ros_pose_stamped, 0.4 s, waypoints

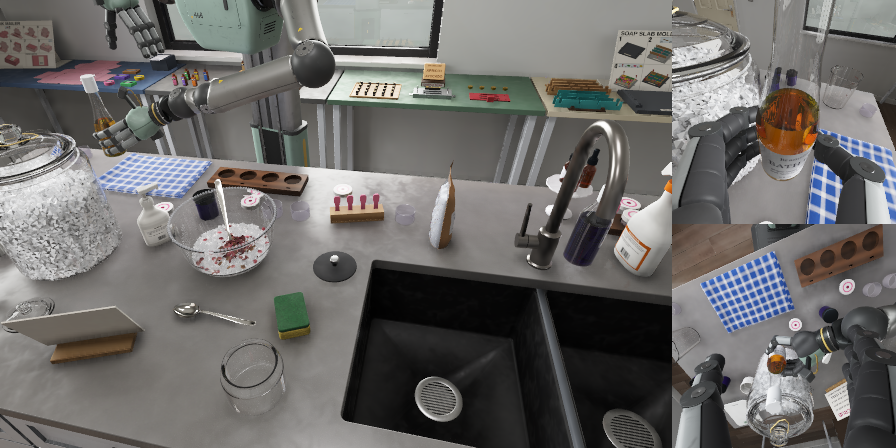R 410 -31 1346, 0 0 -100, 0 100 0, 126, tips 0 -75 145, 23 74 147, 0 74 147, -23 74 147. L 541 -63 1145, 50 -79 -35, -85 -53 0, 43, tips 0 32 144, 23 -25 146, 0 -29 146, -23 -31 146. Base. Camera 1113 936 1597, -69 -38 -62, -47 88 -3
right_pose: {position: {x: 0.4100, y: -0.0306, z: 1.3459}, orientation: {x: 0.000, y: -1.000, z: 0.000, w: 0.001}}
right_gripper: {position: 0.1261}
right_thumb: {thumb_x: 0.0000, thumb_y: -0.0753, thumb_z: 0.1451}
right_index: {index_x: 0.0230, index_y: 0.0736, index_z: 0.1467}
right_middle: {middle_x: 0.0000, middle_y: 0.0736, middle_z: 0.1467}
right_ring: {ring_x: -0.0230, ring_y: 0.0736, ring_z: 0.1467}
left_pose: {position: {x: 0.5407, y: -0.0628, z: 1.1447}, orientation: {x: 0.719, y: -0.399, z: 0.499, w: 0.276}}
left_gripper: {position: 0.0431}
left_thumb: {thumb_x: 0.0000, thumb_y: 0.0323, thumb_z: 0.1440}
left_index: {index_x: 0.0230, index_y: -0.0254, index_z: 0.1464}
left_middle: {middle_x: 0.0000, middle_y: -0.0286, middle_z: 0.1463}
left_ring: {ring_x: -0.0230, ring_y: -0.0306, ring_z: 0.1463}
base: {forward: 0.0000, left: 0.0000, turn_left: 0.000}

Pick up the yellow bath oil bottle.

right_pose: {position: {x: 0.4105, y: -0.0312, z: 1.3456}, orientation: {x: 0.000, y: -1.000, z: 0.000, w: 0.001}}
left_pose: {position: {x: 0.5551, y: 0.0170, z: 1.1751}, orientation: {x: 0.713, y: -0.410, z: 0.493, w: 0.284}}
left_gripper: {position: 0.0284}
left_thumb: {thumb_x: 0.0000, thumb_y: 0.0025, thumb_z: 0.1335}
left_index: {index_x: 0.0230, index_y: -0.0084, index_z: 0.1414}
left_middle: {middle_x: 0.0000, middle_y: -0.0106, middle_z: 0.1413}
left_ring: {ring_x: -0.0230, ring_y: -0.0136, ring_z: 0.1423}
base: {forward: 0.0001, left: 0.0002, turn_left: 0.000}
